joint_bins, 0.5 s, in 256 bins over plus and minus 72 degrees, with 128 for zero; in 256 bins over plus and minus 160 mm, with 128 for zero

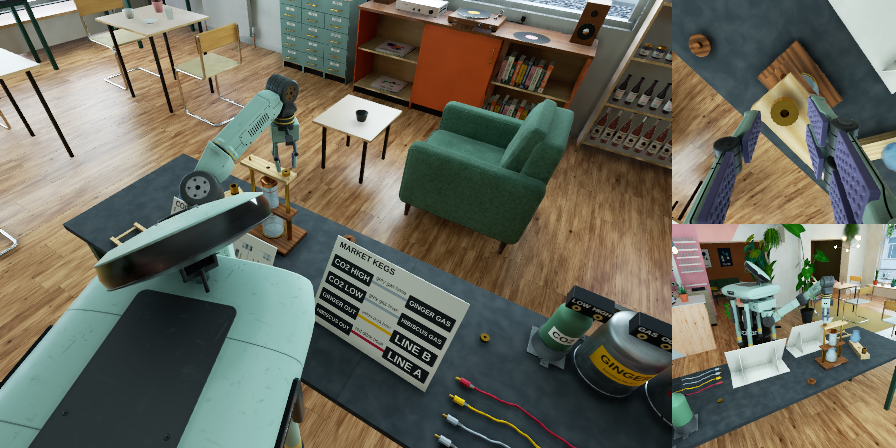R joints -41 120 76 61 68 115 123, 774 46 377, -1 0 -100, -47 88 0, 40. Torso joints 611. Base. Camera -182 -269 1073, 71 10 -69, 19 -98 5

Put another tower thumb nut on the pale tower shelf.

128 128 128 128 128 128 128 85 128 121 114 127
